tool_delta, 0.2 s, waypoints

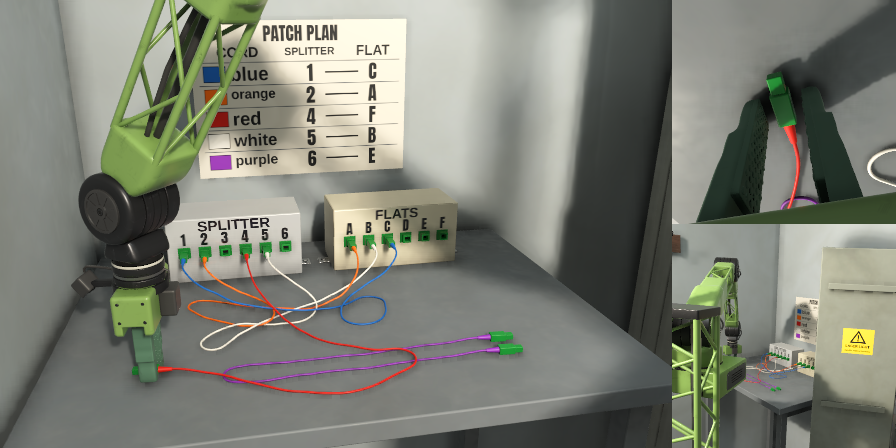R -251 445 694, 0 100 0, -7 0 100, 26. Base. Camera 444, 0 32 95, 100 1 0

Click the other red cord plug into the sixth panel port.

R500500500499500500474 B500500500
